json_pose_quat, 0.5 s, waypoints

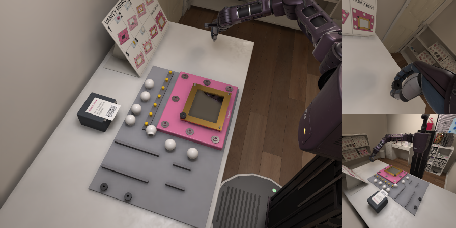R 473 -553 98, 0 -1 -100, 32 -95 1, 20, tips 13 22 105, 19 54 105, 6 55 106, -8 36 47, -19 35 43. Base. Camera 380 520 943, 14 -56 -82, -95 -31 4
{"arm": {"position": [0.473, -0.553, 0.098], "rotation": [0.003, 0.987, 0.162, 0.001], "gripper": 0.020, "thumb": [0.013, 0.022, 0.105], "index": [0.019, 0.054, 0.105], "middle": [0.006, 0.055, 0.106], "ring": [-0.008, 0.036, 0.047], "little": [-0.019, 0.035, 0.043]}, "base": [0.000, 0.000, 0.000]}

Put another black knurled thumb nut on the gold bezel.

{"arm": {"position": [0.461, -0.478, 0.099], "rotation": [0.002, 0.939, 0.343, 0.004], "gripper": 0.005, "thumb": [0.014, 0.034, 0.102], "index": [0.019, 0.049, 0.103], "middle": [0.005, 0.050, 0.104], "ring": [-0.008, 0.035, 0.047], "little": [-0.018, 0.035, 0.043]}, "base": [0.000, 0.000, -0.001]}
